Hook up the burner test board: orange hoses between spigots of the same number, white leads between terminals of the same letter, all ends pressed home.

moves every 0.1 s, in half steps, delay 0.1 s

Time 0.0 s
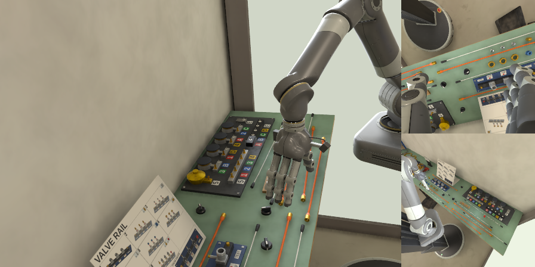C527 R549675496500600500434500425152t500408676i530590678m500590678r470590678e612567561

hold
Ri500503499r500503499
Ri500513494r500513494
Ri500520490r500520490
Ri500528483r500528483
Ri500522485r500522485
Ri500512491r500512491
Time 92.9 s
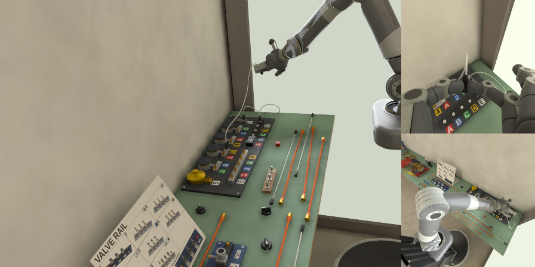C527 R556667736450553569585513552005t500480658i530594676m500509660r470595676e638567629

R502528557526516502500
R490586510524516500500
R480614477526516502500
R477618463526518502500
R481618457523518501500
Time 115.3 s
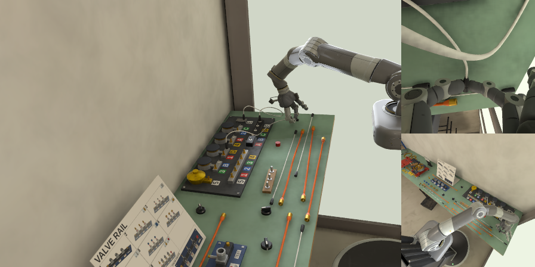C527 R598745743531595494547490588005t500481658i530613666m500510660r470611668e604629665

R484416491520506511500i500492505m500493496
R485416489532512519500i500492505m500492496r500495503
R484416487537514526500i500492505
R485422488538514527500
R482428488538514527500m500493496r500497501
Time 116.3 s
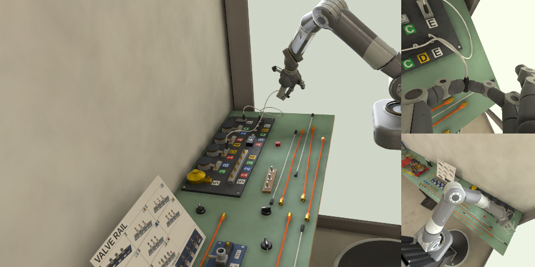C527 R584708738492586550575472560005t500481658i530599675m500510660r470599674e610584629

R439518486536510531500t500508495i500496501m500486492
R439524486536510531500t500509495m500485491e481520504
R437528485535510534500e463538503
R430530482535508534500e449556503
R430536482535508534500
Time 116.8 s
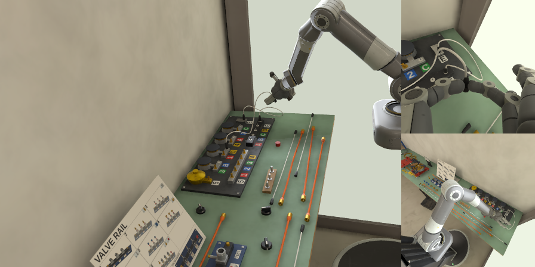C527 R567712734476560577588480543005t500482658i530594676m500510661r470595676e602592629

R431544484535508537500
R438554487533506534500
R448566487527504530500
R463568491519502521500
R476562497
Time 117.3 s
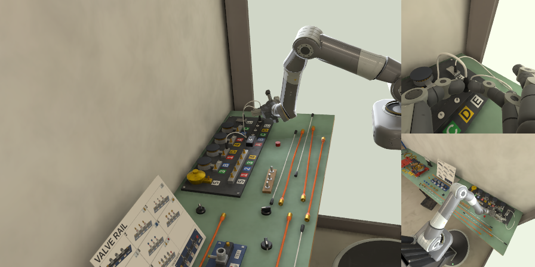C527 R550726730469528591594498533005t500482658i530594676m500510661r470595676e585620627

R487548502t500508495m500487492r500499500
R495536503t500507496i500500501m500489494r500499501
R498522504t500504497i500499501m500493496r500499501
Rt500504498
R500500500i500499500
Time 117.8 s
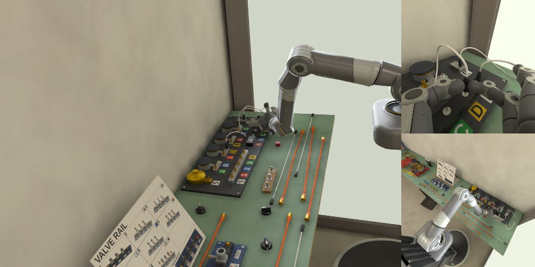C527 R547736731468525591594498533005t500481658i530594677m500510661r470594677e583629628

hold
hold
R501504504
R498512508
R497512509
R497510507
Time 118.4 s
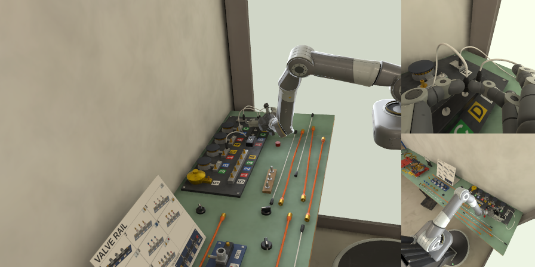C527 R547737732468525591594498533005t500481658i530593676m500510661r470594677e582631629

R501506504
R499506503
R499506503
R500508500
R500508500501500502500
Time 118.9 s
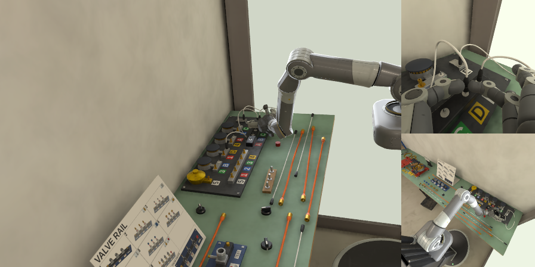C527 R547739733468525591594498533005t500481658i530593676m500510661r470594677e582633630

R501508502
R500508500t500505497i500501500m500492496r500501499
R501506497t500506497
Rt500505497m500493496
R500502500
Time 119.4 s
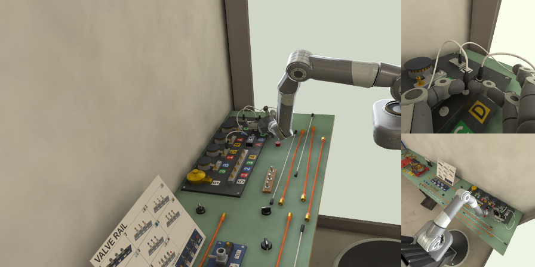C527 R547741732468524591594499533005t500481658i530595676m500510661r470594676e582634630

Rm500493496
Rm500492496
Rt500506497m500491495
Rt500507496m500489494
Rt500508495m500487492
R501500497t500509495m500486492
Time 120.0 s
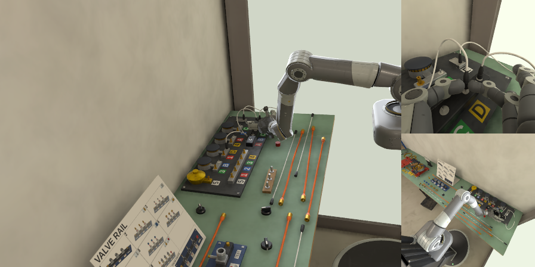C527 R547741733468524591594499533005t500482658i530595676m500510661r470595676e582634630

R502500496m500485491
R501502494t500510494
Rm500485491
R502504496
R502508499
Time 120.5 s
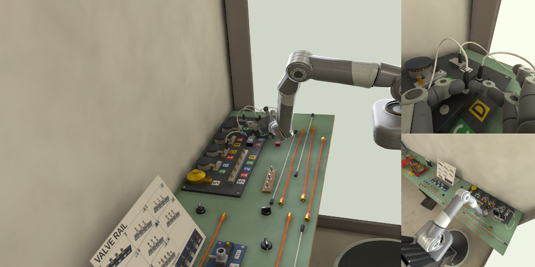C527 R547741732468524592594499533005t500482658i530595676m500509661r470595676e582634630

R503510498
R501506497
R501504497
R500504500
hold
hold
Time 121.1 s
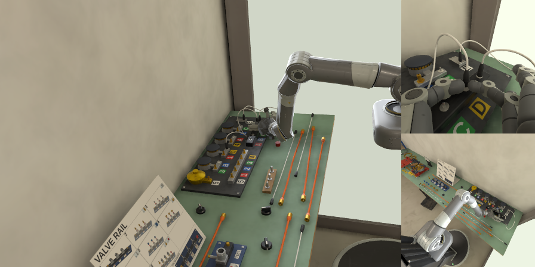C527 R547742732468524592594499533005t500482658i530595676m500510661r470595676e582635630

R499504498507508503500
R499506498516516506500
R499506498512514504500
hold
R502504499
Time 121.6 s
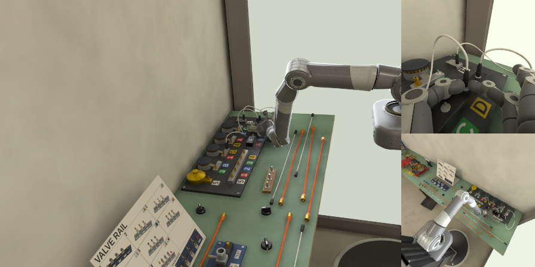C527 R547743732475517595597499525005t500482658i530595676m500510661r470595676e580641627

R502506499
hold
R500508500
hold
hold
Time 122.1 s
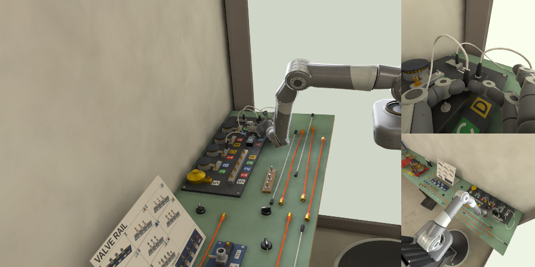C527 R547743732475516595597499525005t500482658i530595676m500510661r470595676e580642627

hold
R500502500t500505497m500492495
R500500500t500501500m500499500
Rt500498500m500501500
R500500500499498498500t500497500m500503500
R499496503491490494500t500495500m500505500
R499492506480482489500t500492500i500510495m500512500r500510495
R499490506477478487500t500495500i500519490m500510499r500519489
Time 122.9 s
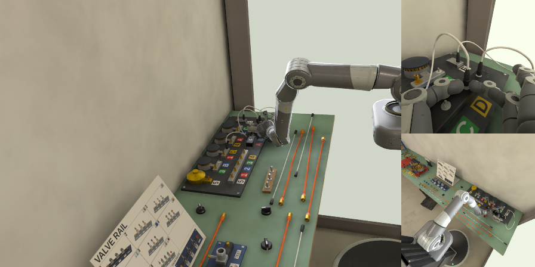C527 R547743732471522593595497530011t500478658i530595676m500513661r470595676e581636629

R501492504475478485500t500499500i500523486r500520488
R498492504475478485500i500518487r500519488
R498492504474478486500i500511491r500513491
R499492506473476485500i500509492r500508494
R499492506474476484500i500508493r500504497
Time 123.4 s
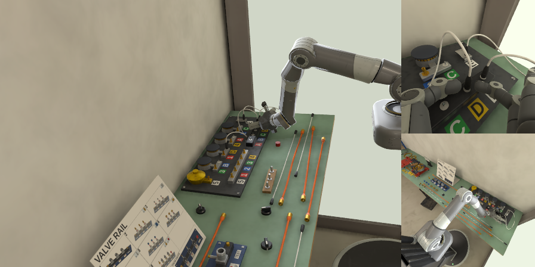C527 R546741733458547578586495550023t500476658i530619662m500522660r470622659e591618640

R498492504475476485500
R498492504474476486500
R498492504474478486500r500501499
R499490506477480487500r500502498
R498492504484486491500
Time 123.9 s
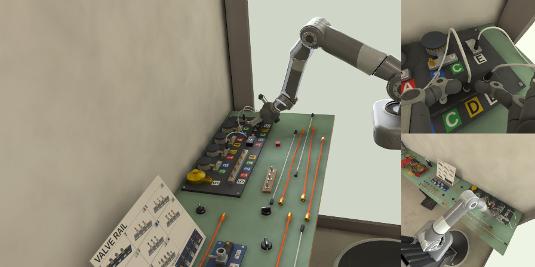C527 R546740733452569555573497568023t500476658i530624658m500522660r470623659e607606655

R499496503
hold
hold
hold
Rt500504500i500501499m500495500r500502498
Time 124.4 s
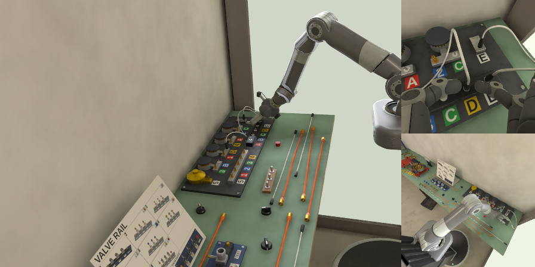C527 R546739733452572549570498571023t500476658i530624658m500522660r470623659e610605658

R497500499t500505500
Rm500495500
Rt500504500m500495500
Rt500503500m500495500
Rt500503500m500495500
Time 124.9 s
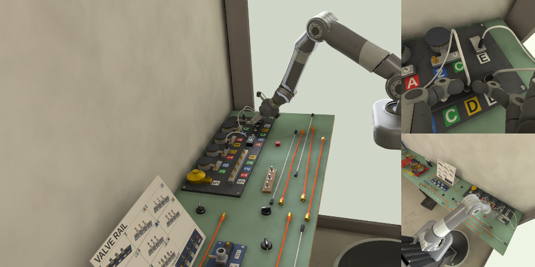C527 R545739733452572549570498571011t500481658i530623659m500516660r470622660e610605658

Rt500504500m500499500
Rt500504497i500501499m500492495r500502498
Rt500514490i500498501m500476484r500499500
Rt500523483i500495504m500464471r500496503
Rt500525482i500492506m500462468r500493505
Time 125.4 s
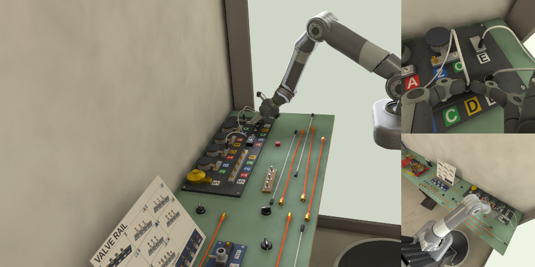C527 R545739734452572549570498571005t500484657i530620661m500512659r470619662e610605658

Ri500494505r500494504
Ri500496503r500496503
Rt500525481i500498501m500461467
Ri500498501r500501499
hold
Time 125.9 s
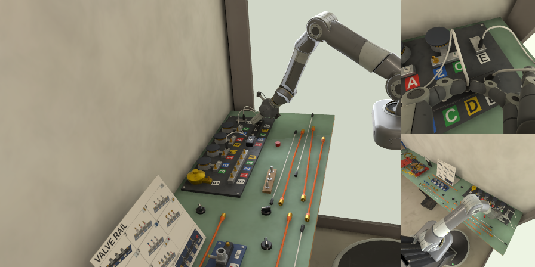C527 R545739733452572549570498571004t500484658i530609670m500512660r470608670e610605658

R499502498503500501500t500526481i500495503
R499506498
R499512498
R499518498i500496502m500460466
R499522498500500500500
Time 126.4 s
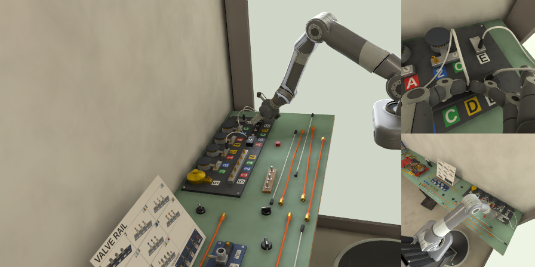C527 R545740733451571550570498571004t500484658i530604673m500512660r470603673e609606657

R499528498
R499532498i500497501r500505497
R501530497
R501536497i500496501m500460467
R499542498i500496502
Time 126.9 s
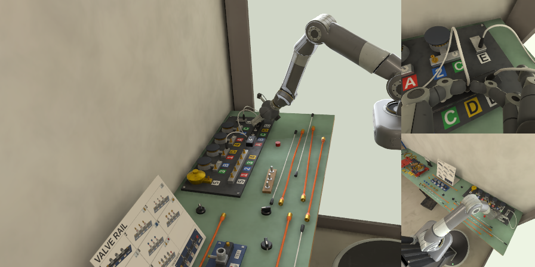C527 R545741733450570551570498571004t500485657i530598675m500512660r470607671e608608658

hold
R501542497
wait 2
R499530498
R499518498
R499506498
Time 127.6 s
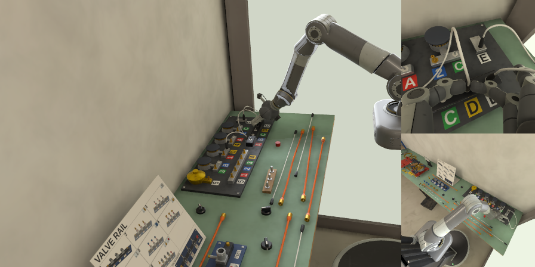C527 R545741733451571551570498571004t500485657i530595676m500513660r470608670e608607658

R497498499
R497496499
hold
hold
R497500499t500522484i500502499m500464471r500502499
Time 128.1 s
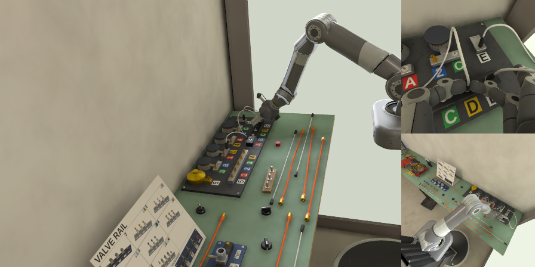C527 R545741733451571550570498571004t500485658i530595676m500512660r470608670e609607657

R497502499t500508494i500514492m500484487r500505496
Rt500489500i500523486m500510498r500513490
R499500498t500481501i500519488m500520500r500513490
R506492491t500478501i500516489m500523501r500512490
R518480483t500485501i500510492m500516501r500506495e504476485
R531464471t500494500i500507494m500505500r500505496e513458477
